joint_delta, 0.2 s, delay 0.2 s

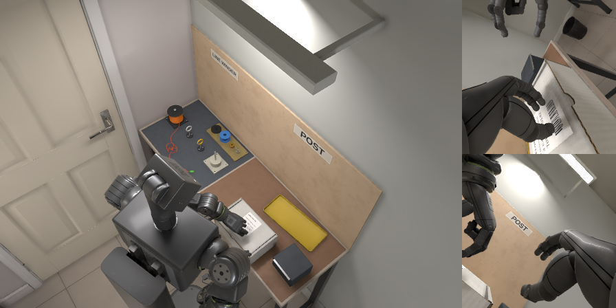R joints -44 19 -35 105 -138 -73 128, 243 -155 153, 92 -23 -31, 31 -2 95, 50, tips 13 8 104, 20 70 106, 5 71 105, -9 34 55, -18 33 50. L joints 19 28 -64 114 32 -49 -40, 350 -50 105, 43 -13 -90, 14 99 -8, 29, tips 14 -18 105, 20 -61 105, 5 -60 105, -8 -34 56, -18 -33 50. Torso joints 907. Base. Camera -267 -473 1644, 47 35 -81, 59 -81 -1

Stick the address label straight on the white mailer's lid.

R501500500499500500500501t500500500i500500500m500500500r500500500l500500500 L491503498500482517497501t499500500i499499500m500500500r500499499l500501500 B500500500
